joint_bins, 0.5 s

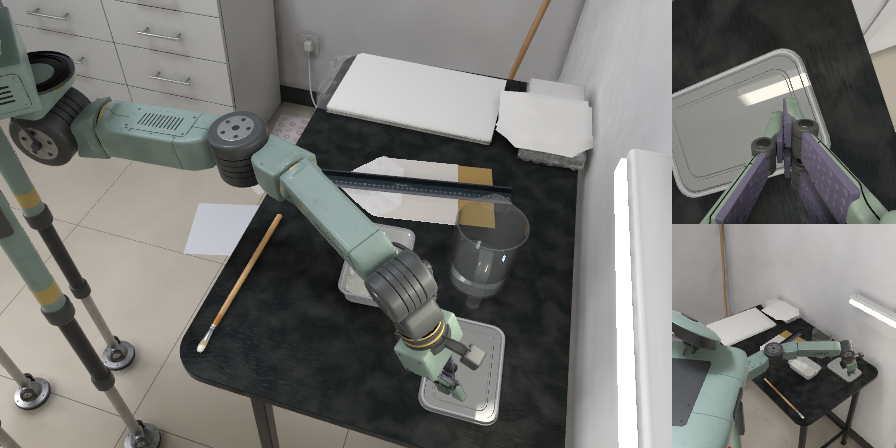R joints 38 95 94 45 100 74 -21, 641 -664 31, 31 -25 -92, -88 -45 -17, 0. Torso joints 535. Camera 296 -942 828, 31 60 -73, 89 -46 1

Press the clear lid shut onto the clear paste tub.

113 130 124 183 135 141 89 0 127
